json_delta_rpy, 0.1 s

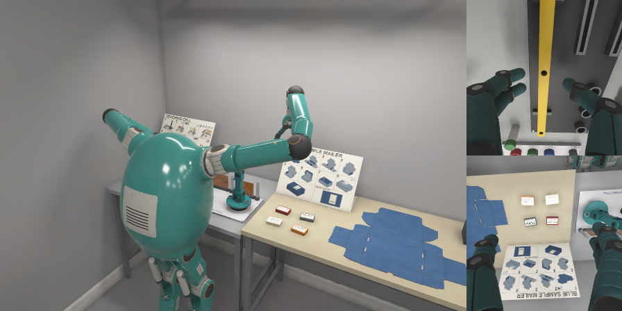R 306 -426 447, -1 1 -100, 0 100 1, 126, tips 0 -75 146, 12 74 147, -12 74 147. L 384 441 63, 1 1 -100, 100 0 1, 52, tips 0 35 145, 12 -34 147, -12 -33 146. Base. Camera -992 -867 985, 80 45 -40, 49 -87 1

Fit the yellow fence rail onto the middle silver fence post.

{"left": {"position": {"x": -0.1, "y": 0.0, "z": -6.2}, "rotation": {"roll": -0.1, "pitch": 0.3, "yaw": 0.0}, "grip": 0.34}}
